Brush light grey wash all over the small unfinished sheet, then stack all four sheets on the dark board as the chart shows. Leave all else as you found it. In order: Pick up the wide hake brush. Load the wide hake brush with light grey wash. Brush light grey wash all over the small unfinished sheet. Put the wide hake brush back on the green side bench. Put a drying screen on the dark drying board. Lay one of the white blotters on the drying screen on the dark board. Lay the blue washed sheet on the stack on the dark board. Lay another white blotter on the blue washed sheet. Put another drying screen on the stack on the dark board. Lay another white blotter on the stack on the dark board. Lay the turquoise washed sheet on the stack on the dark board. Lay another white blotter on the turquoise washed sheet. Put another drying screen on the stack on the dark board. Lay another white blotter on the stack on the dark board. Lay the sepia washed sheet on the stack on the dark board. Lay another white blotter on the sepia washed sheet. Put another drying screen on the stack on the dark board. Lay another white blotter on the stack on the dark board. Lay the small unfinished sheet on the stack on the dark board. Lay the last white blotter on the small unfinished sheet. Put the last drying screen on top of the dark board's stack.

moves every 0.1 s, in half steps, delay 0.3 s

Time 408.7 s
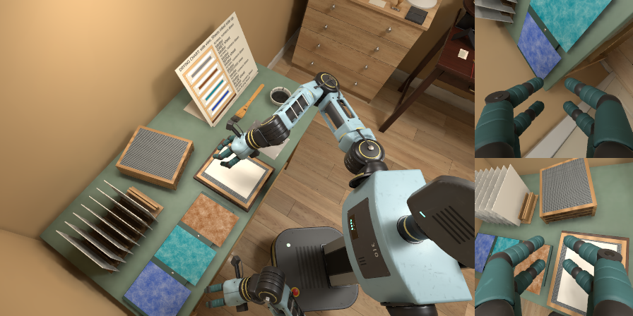C564 R497702350433574501533528590024t518480631i519520631m481520631r481480631e583681404 L493728245434574489573567512026t518521631i519479631m481479631r481521631e571735209

L419502498500524504500
L382502498501534507500
L367504498501540509500
L363508498503542510500
L364514501503542510500
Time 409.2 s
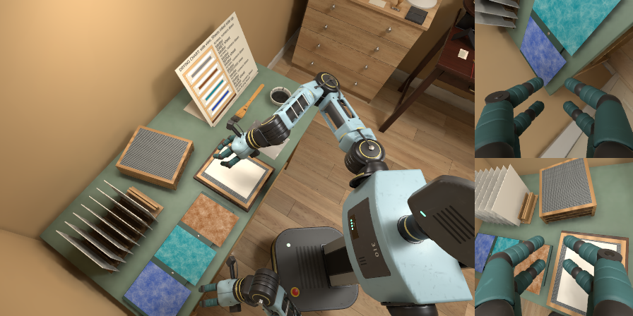C564 R497702350433574501533528590024t518480631i519520631m481520631r481480631e583681404 L484728245433574494573568506026t518521631i519479631m481479631r481521631e568733209

L367524503504544510500
L375536506504544512500
L387550508504544512500
L404556509502540512500
L435544506503528510500
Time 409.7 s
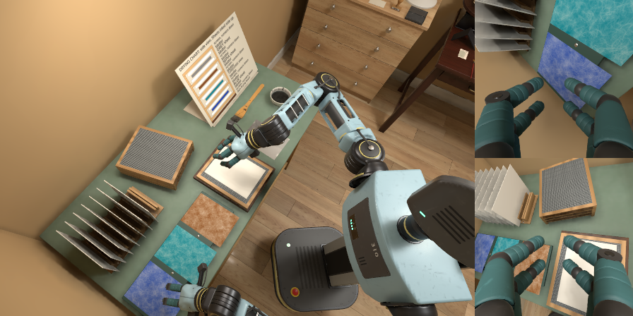C564 R497702350433574501533528590024t518480631i519520631m481520631r481480631e583681404 L457732247431571514569571487026t518521631i519479631m481479631r481521631e559724210

L466526504
hold
hold
hold
hold
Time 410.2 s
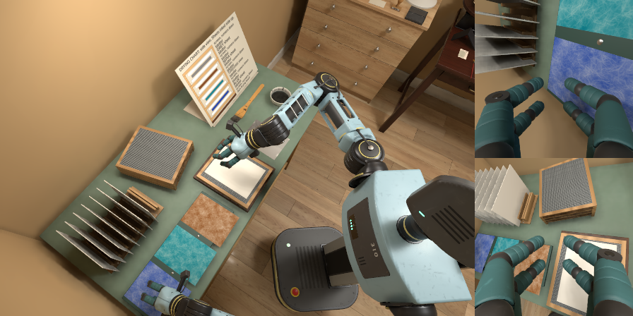C564 R497702350433574501533528590024t518480631i519520631m481520631r481480631e583681404 L445740248431567527563574476026t518521631i519479631m481479631r481521631e555718213

hold
hold
hold
L501498496
hold
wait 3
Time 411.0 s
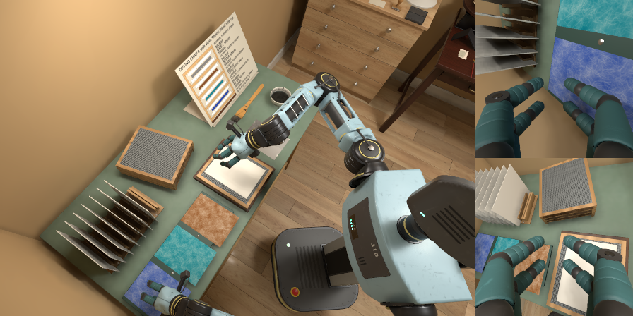C564 R497702350433574501533528590024t518480631i519520631m481520631r481480631e583681404 L444740249431567528562574476026t518521631i519479631m481479631r481521631e555719213

L493522508500502500500
L482546517
L480564518
L487566510498502499500
L508546497
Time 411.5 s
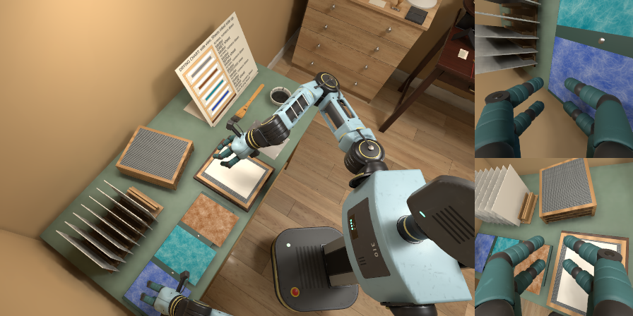C564 R497702350433574501533528590024t518480631i519520631m481520631r481480631e583681404 L444741249431567528562574475026t518521631i519479631m481479631r481521631e554718214

L529526482
L545510473
L553506465
L553504465t500502501
L553504465t500503501r500503501
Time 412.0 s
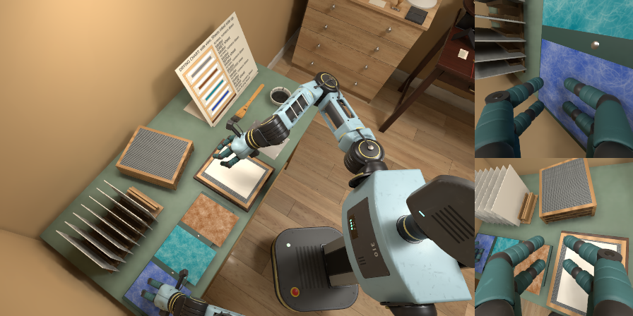C564 R497702350433574501533528590024t518480631i519520631m481520631r481480631e583681404 L443750250431567528562574474024t518519630i519479631m481479631r481519631e556721214

L553504465t500504501r500504501
L553502465
L539486473t500505501r500505501
L528470483
L534456490503500503500t501505501r500505501
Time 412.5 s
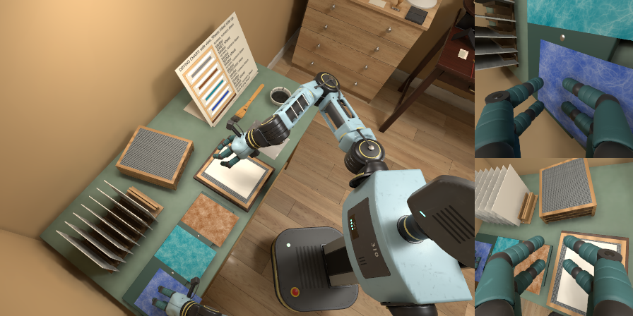C564 R497702350433574501533528590024t518480631i519520631m481520631r481480631e583681404 L453750244431567528562574474023t518519630i519479631m481479631r481519631e564728206

L545450495504500506500t500501500r500501500
L543462496t500498500r500498500
hold
L514490497501500503500
hold
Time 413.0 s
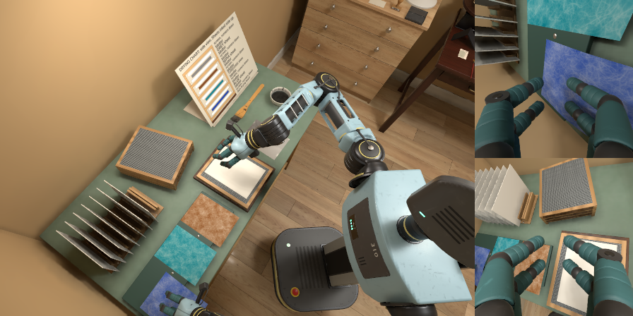C564 R497702350433574501533528590024t518480631i519520631m481520631r481480631e583681404 L460744241430566529561575475028t519524631i519479631m481479631r481523632e569731202

L503498499
hold
L508498497
L538504481503506508500
L572510460507510514500
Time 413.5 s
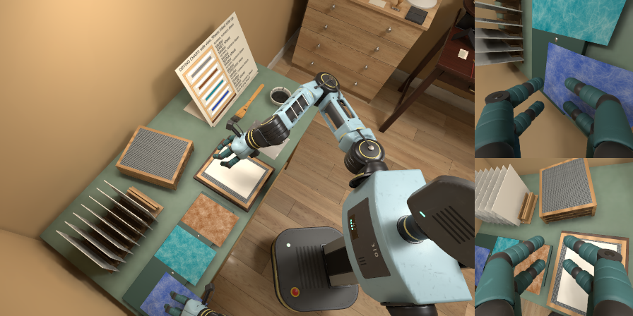C564 R497702350433574501533528590024t518480631i519520631m481520631r481480631e583681404 L462743241429564529560576476026t519521631i519479631m481479631r481521632e570732201

L600516443509514521500
L613520438510516523500
L605534443512514524500
L585552455512512524500
L557578471513508522500
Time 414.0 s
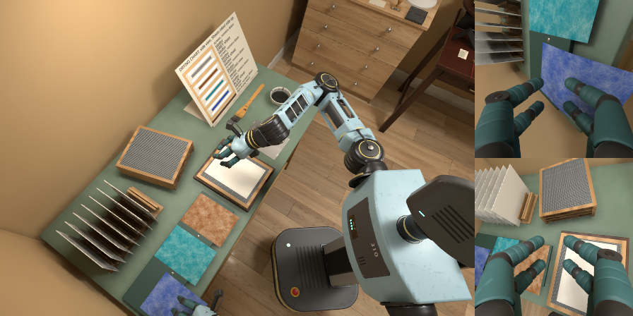C564 R497702350433574501533528590024t518480631i519520631m481520631r481480631e583681404 L472744235426558534553581476026t519521631i519479631m481479631r481521632e584737191

L530594484513504522500
L503578499510502519500
L482550512507500514500
L467522523504500510500
L463506528
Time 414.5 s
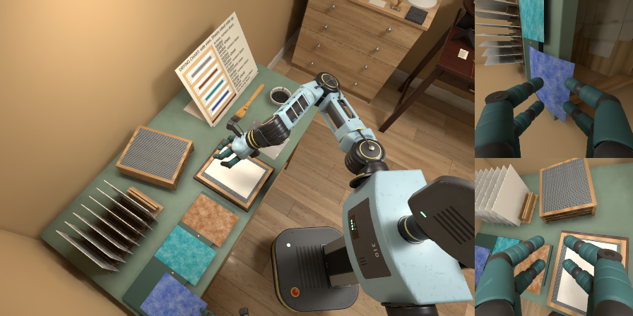C564 R497702349433574501533528590024t518480631i519520631m481520631r481480631e583681404 L485756229421544543539590479026t519521631i519479631m481479631r481521632e602739185

L471500523
L484498513501500503500
hold
hold
hold
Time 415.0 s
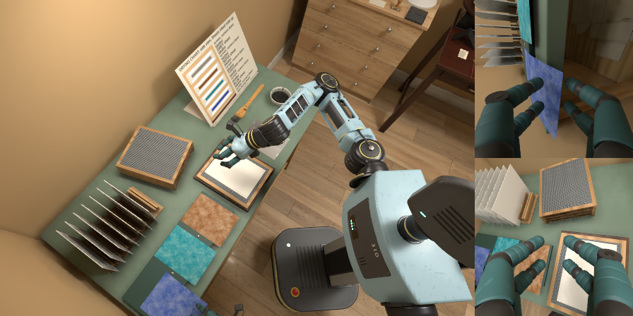C564 R497702350433574501533528590024t518480631i519520631m481520631r481480631e583681404 L479760233419538544533592481026t519521631i519479631m481479631r481521632e598741189

hold
L503486499t500494500i500505500m500505500r500494500
L505474498
L505462498t500494500i500505500m500505500r500494500
L505458498t500494500i500505500m500505500r500494500
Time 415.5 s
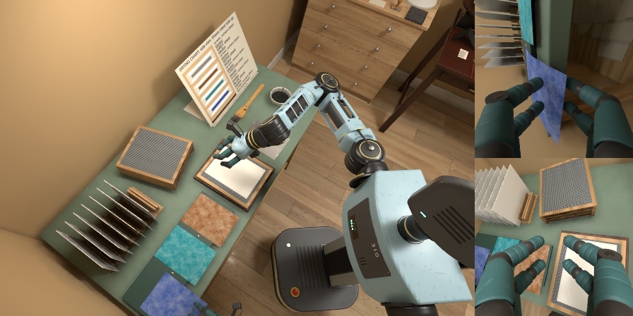C564 R497702349433574501533528590024t518480631i519520631m481520631r481480631e583681404 L478760233419538545533593482026t519521631i519479631m481479631r481521632e597741189

L505462498t500494500i500505500m500505500r500494500
L503468499499500497500t500494500i500505500m500505500r500494500
L503474499t500494500i500505500m500505500r500494500
L501478498497500497500t500494500i500505500m500505500r500494500
L500476500498500495500t500494499i500505500m500505500r500494499
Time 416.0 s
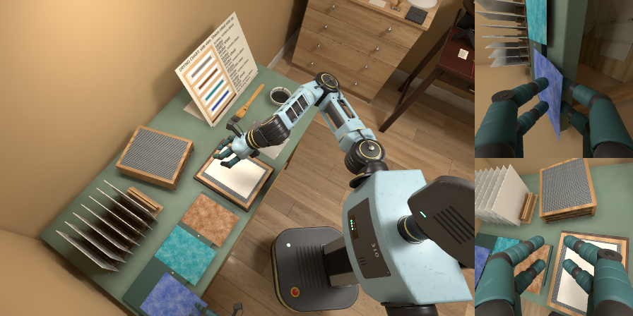C564 R497702349433574501533528590024t518480631i519520631m481520631r481480631e583681404 L479754233419538544533593482008t519511632i519487631m481487631r481511632e597740188

L497470503497500492500t500494499i500506500m500505500r500494499
L491450507493500486500i500507499m500505500r500494499
L485432511490500481500t500497499i500503499m500506500
L479410515487500478500m500507499
L474396517486500475500t500495498i500505498m500505498r500494498
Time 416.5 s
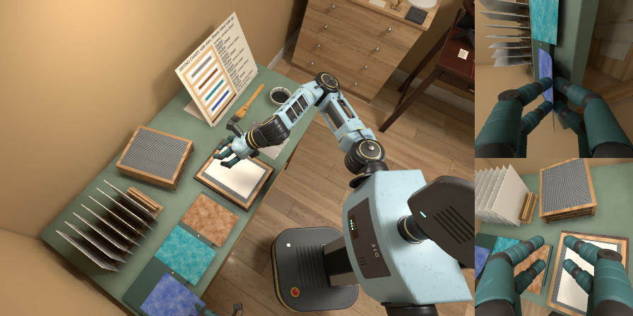C564 R497702349433574501533528590024t518480631i519520631m481520631r481480631e583681404 L479749233420541544536591480000t519506633i519491633m481491632r481506632e594739188

L467388523484500474500t500494498i500507498m500506497r500492497
L462382526486500475500
L458378530487500478500
L454376533487500478500i500508497
L452374534489500480500
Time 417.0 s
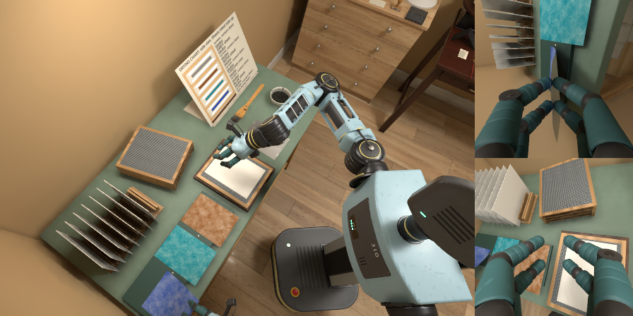C564 R497702349433574501533528590024t518480631i519520631m481520631r481480631e583681404 L474732236428556540549583473000t519505633i519490633m481492633r481507633e577731190

L453378535489500480500
L466408525
L482444517
hold
L500490500
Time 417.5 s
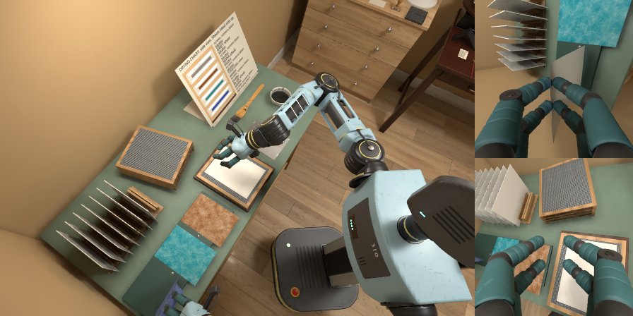C564 R497702350433574501533528590024t518480631i519520631m481520631r481480631e583681404 L464710242437569535561572467000t519505633i519490633m481492633r481506633e556714199

hold
hold
hold
hold
hold
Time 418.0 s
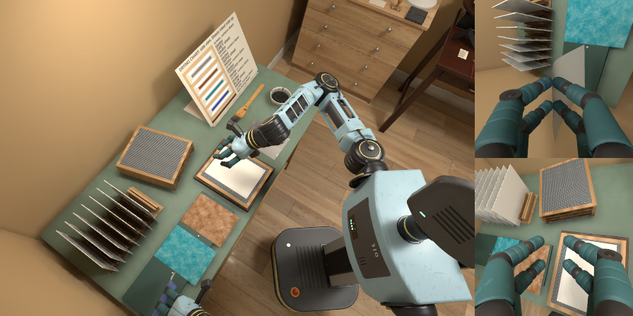C564 R497702350433574501533528590024t518480631i519520631m481520631r481480631e583681404 L463705244438571534562571466000t519505633i519490633m481492633r481506633e554711200

hold
hold
hold
hold
L499490534500488500500
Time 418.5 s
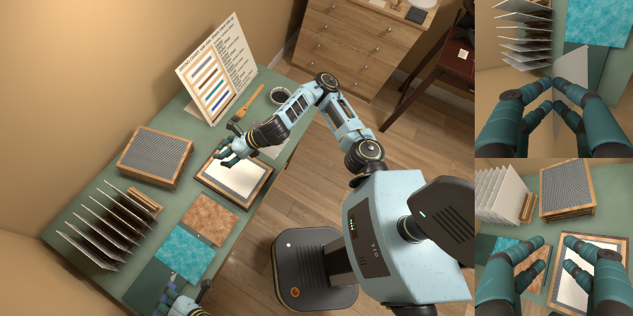C564 R497702350433574501533528590024t518480631i519520631m481520631r481480631e583681404 L463705244438571534562571466000t519505633i519490633m481492633r481506633e554711200

L496482569500478500500
L492468600500468500500
L493460614500462500500
L494460616500458500500
L496464611499456502500
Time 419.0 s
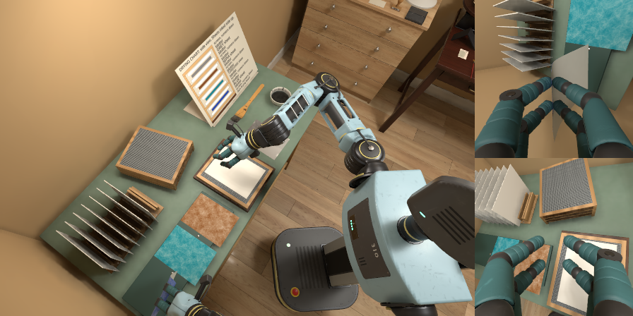C564 R497702349433574501533528590024t518480631i519520631m481520631r481480631e583681404 L462704249436571530564571470000t519505633i519490633m481492633r481506633e551709205

L499474582499466502500
L502484548
L503492519
hold
hold
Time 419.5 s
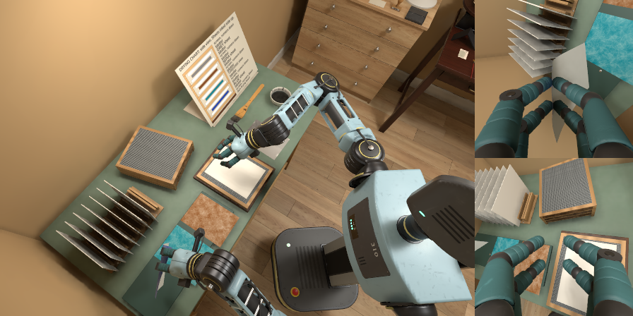C564 R497702350433574501533528590024t518480631i519520631m481520631r481480631e583681404 L460698269431571513570570487000t519505633i519490633m481492633r481506633e547701221

hold
hold
hold
B498498495
B492493482
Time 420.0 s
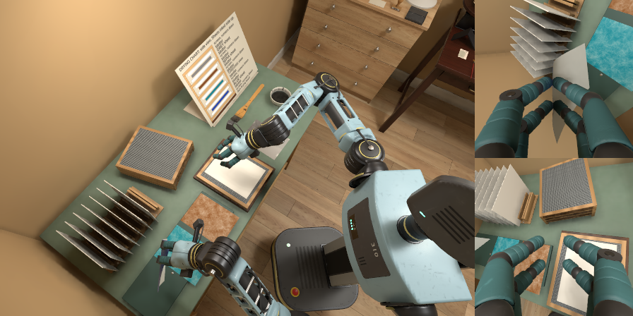C564 R497702350433574501533528590024t518480631i519520631m481520631r481480631e583681404 L460698270430571511570570488000t519505633i519490633m481492633r481506633e546701222

B485487465
B478481450
B472477438
B468474430
B467474426
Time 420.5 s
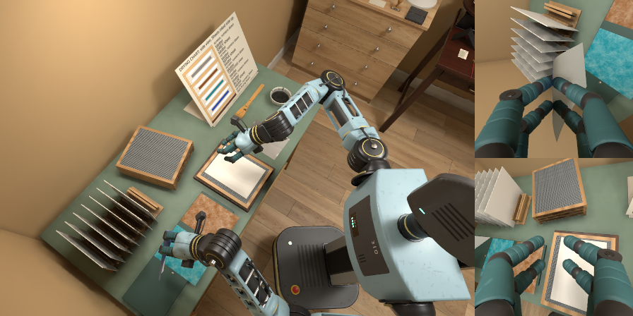C564 R505702361433574506539528588024t518480631i519520631m481520631r481480631e599681412 L463698284432571516569570484000t519505633i519490633m481492633r481506633e547701234

B468474428
B471477434
B476480444
B482485458
B489490475
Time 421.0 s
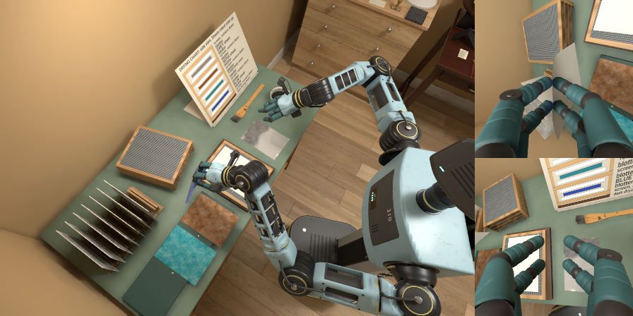C564 R545702402436574522559528576024t518480631i519520631m481520631r481480631e647681428 L486697338437571532563571467000t519505633i519490633m481492633r481506633e553701268

hold
hold
hold
hold
hold
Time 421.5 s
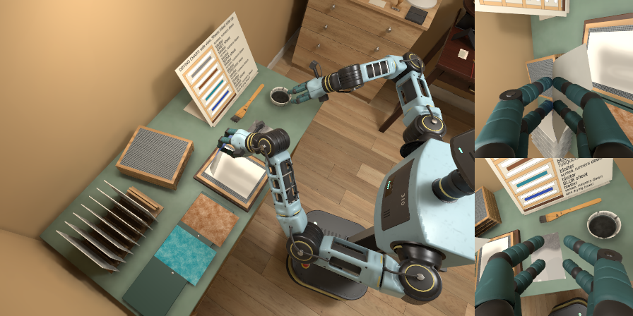C564 R564702416439574528566528569024t518480631i519520631m481520631r481480631e664681430 L499697358441571538559571461000t519505633i519490633m481492633r481506633e558701278

hold
hold
hold
hold
hold
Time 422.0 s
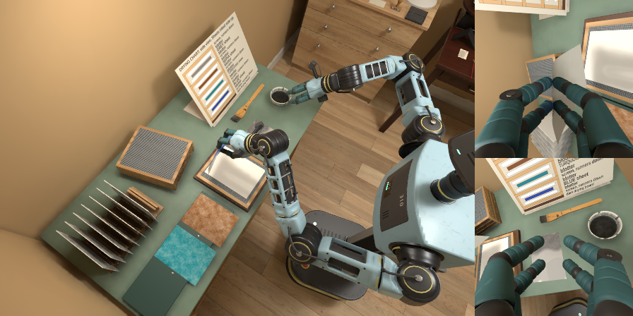C564 R564702415439574528566528569024t518480631i519520631m481520631r481480631e664681430 L499697358441571538559571461000t519505633i519490633m481492633r481506633e557701279

hold
hold
hold
hold
L511506522500492500500
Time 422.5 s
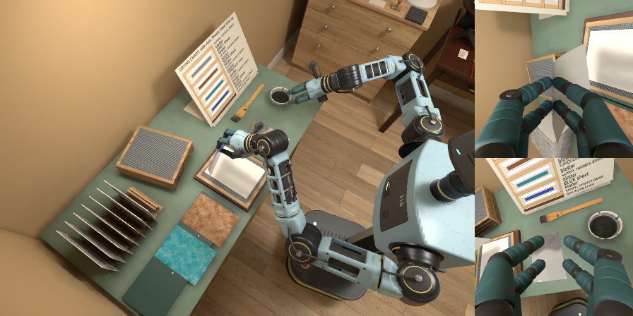C564 R564702415439574528566528569024t518480631i519520631m481520631r481480631e664681430 L498698358441571538559570461000t519505633i519490633m481492633r481506633e557701279

L521512545502486501500
L528524563502480501500
L530528566502478501500
L524524548
hold
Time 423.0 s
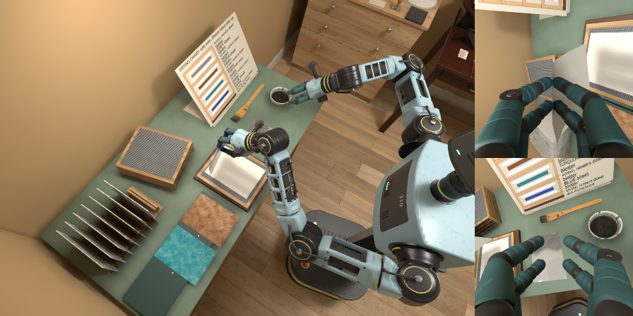C564 R563702415439574528566528569024t518480631i519520631m481520631r481480631e664681430 L500699361440571536561570464000t519505633i519490633m481492633r481506633e559700283

hold
hold
hold
hold
L518524488
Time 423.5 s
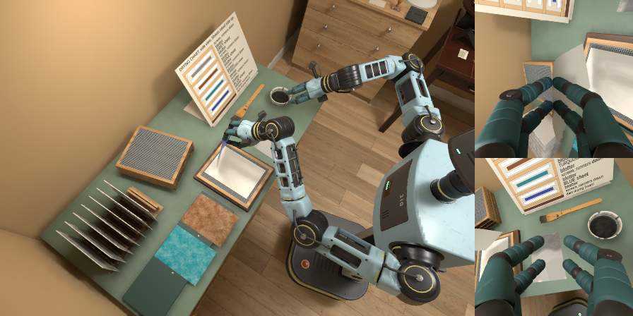C564 R564702415439574528566528569024t518480631i519520631m481520631r481480631e664681430 L503702369437571531564571469000t519505633i519490633m481492633r481506633e562699288

L532548479499500502500
L551566465
L562570458
L571572453
L575574453
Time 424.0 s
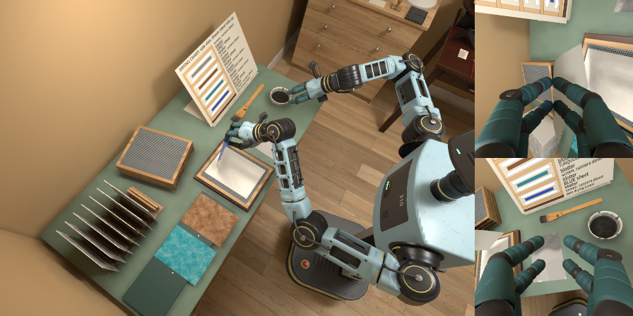C564 R564702415439574528566528569024t518480631i519520631m481520631r481480631e664681430 L505706368436570531563571469000t519505633i519490633m481492633r481506633e563705285

L573580454501500503500
L566586455502498505500e523572438
L557590460503498508500
L551592465503500508500
L544590470505500509500
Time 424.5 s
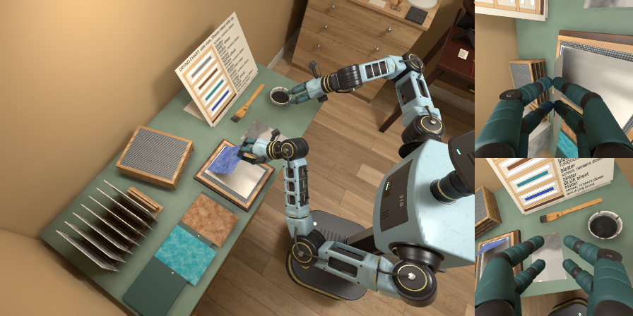C564 R564702415439574528566528569024t518480631i519520631m481520631r481480631e664681430 L518720360435569532562572469000t519505633i519490633m481492633r481506633e566721275

L538584476505500509500
L532576480505500509500
L526566484503500508500
L516546487
hold
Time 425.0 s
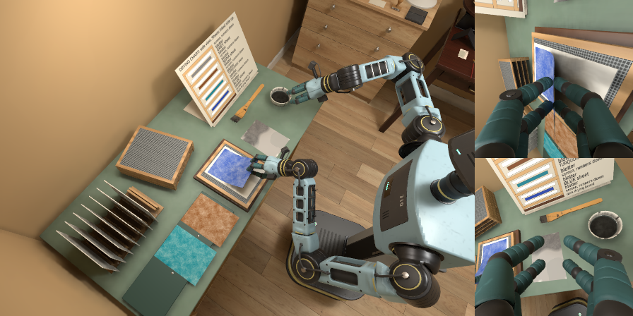C564 R564702415439574528566528569024t518480631i519520631m481520631r481480631e664681430 L527737354431564534558577472000t519505633i519490633m481492633r481506633e571731264

L504510495
hold
hold
hold
L498496499
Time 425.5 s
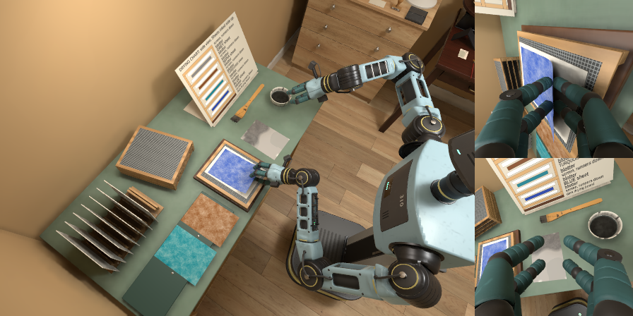C564 R564702415439574528566528569024t518480631i519520631m481520631r481480631e664681430 L529744352429562534556579473000t519505633i519490633m481492633r481506633e574734261

L494492500499500497500t500500498i500503498m500502498r500498498
L491488501t500509498i500495498m500493498r500508498
L491486501498500495500t500515498i500489498m500488498r500514498
L500486496m500488500r500514499
L511488489498500495500t500508500i500492500m500492500
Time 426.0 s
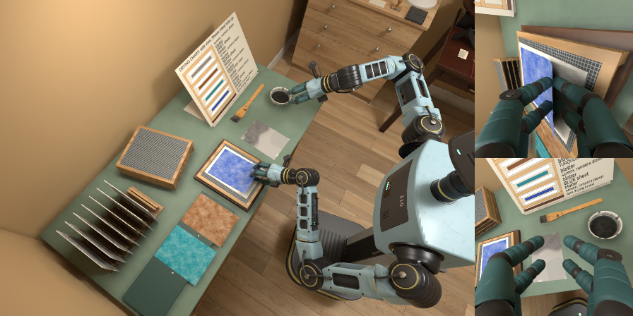C564 R564702415439574528566528569024t518480631i519520631m481520631r481480631e664681430 L529744353430562534556578472000t519506632i519491632m481491632r481507633e573733262

L525490482498500495500
L536488476496500494500e500500489
L536470474e496496494
L535446477e490490504
L529422482499500497500e485484516
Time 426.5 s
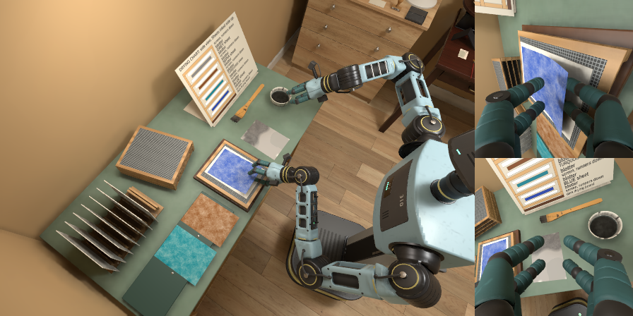C564 R563702415439574528566528569024t518480631i519520631m481520631r481480631e664681430 L530742352432565533558576471025t519521631i519479631m481479631r481521631e573733261

L524412484e482480523
L518430488
L510456491
hold
hold
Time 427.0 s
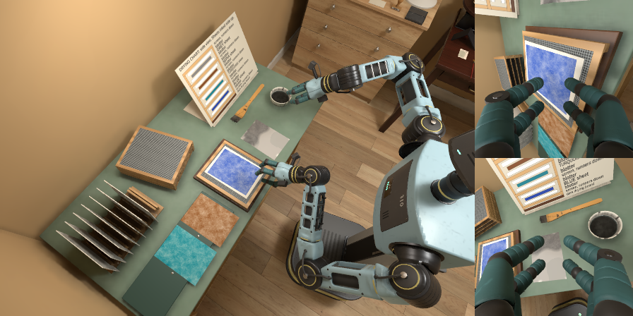C564 R564702415439574528566528569024t518480631i519520631m481520631r481480631e664681430 L536731348433567533560574470026t519521631i519479631m481479631r481521631e571731263

hold
hold
B501501500
B507507499
B517518499
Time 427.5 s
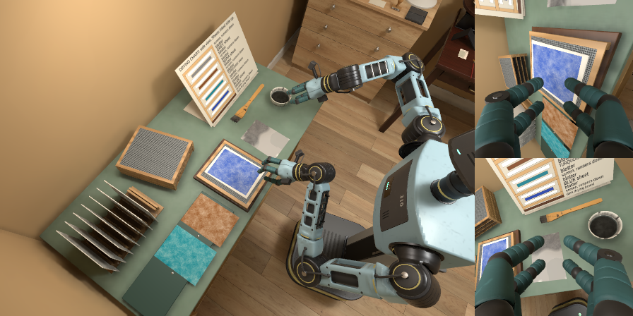C564 R563702415439574528566528569024t518480631i519520631m481520631r481480631e664681430 L536727347433567532560574470026t519521631i519479631m481479631r481521631e570730264

B527529498
B533536497
B533536497
B527529498
B515516499
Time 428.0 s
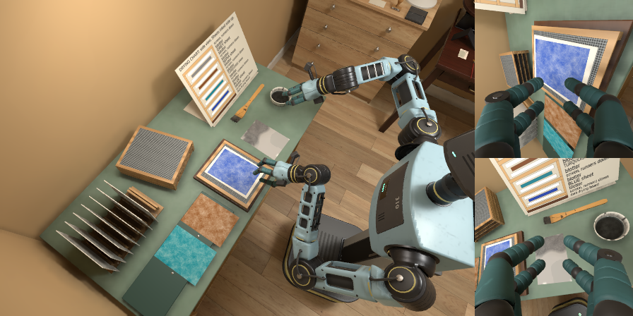C564 R555702411439574528567528569024t518480631i519520631m481520631r481480631e652681424 L527727343433567532560574470026t519521631i519479631m481479631r481521631e557730258

hold
hold
hold
hold
hold
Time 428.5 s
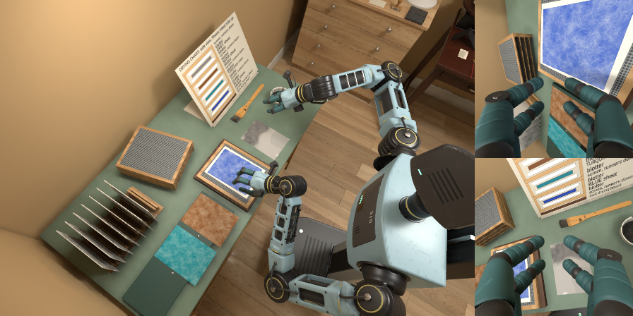C564 R542702405440574529567528569024t518480631i519520631m481520631r481480631e644681419 L515727337434567533560574470026t519521631i519479631m481479631r481521631e548730254

hold
hold
hold
hold
hold
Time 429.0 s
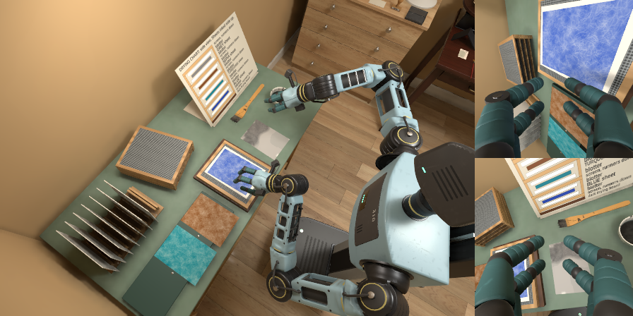C564 R542702405440574529567528569024t518480631i519520631m481520631r481480631e643681419 L515727337434567533560574470026t519521631i519479631m481479631r481521631e548730254

L496500494499500502500t500499500i500501500m500501500r500498500
L480500485490506509500t500495500i500505500m500505500r500494500
L458500475477512519500
L439500465468516526500t500499500i500502500m500501500r500498500
L428502458464518531500t500499499i500503499m500503499r500497499
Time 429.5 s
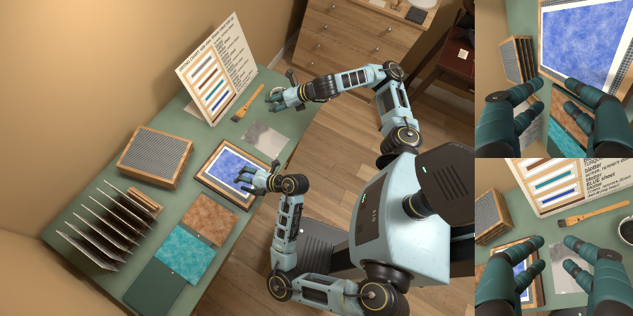C564 R543702405439574529567528569024t518480631i519520631m481520631r481480631e643681419 L515727337433567533560574469025t519521631i519479631m481479631r481521631e548730254

L425504455462518530500t500499500i500501500m500501500r500499500
L425502455461518532500t500498500i500503499m500502499r500497499
L425502455461518532500
L425502455461518532500m500502500
L425502455459520531500i500499501m500500501r500501501
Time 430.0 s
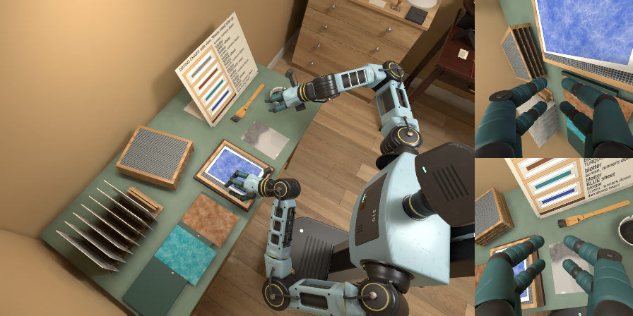C564 R543702405439574529567528569024t518480631i519520631m481520631r481480631e643681419 L503728331426561527543574448016t519517631i519484631m481484631r481516631e542725246

L425502455459520531500r500502501
L425504455459520531500
L425504455461518532500
L425502455461518532500e487468452
L425502455461518532500e488468454
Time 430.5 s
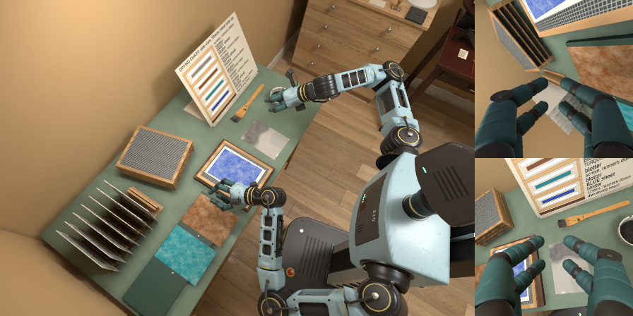C564 R543702405439574529567528569024t518480631i519520631m481520631r481480631e644681419 L488728323417551522520564426015t519516631i519484631m481484631r481515631e538720236

L425502455461520532500e490468455
L425504455461520532500
L427504456461520532500
L425504455461520532500
L425502455459518531500
